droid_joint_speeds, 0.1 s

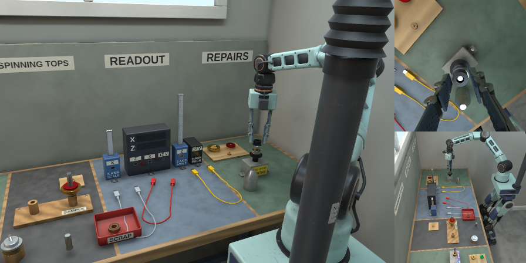R joints 59 54 65 81 131 -75 37, 553 -219 153, 0 0 -100, -49 -87 0, 37. Torso joints 403. Base. Camera -348 456 621, 84 -39 -38, -41 -91 3

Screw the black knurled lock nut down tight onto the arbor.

[0.14, 0.31, 0.48, -0.03, -0.43, -0.28, -1.85, 0.73, -0.004, 0.000, 0.000, 0.00]
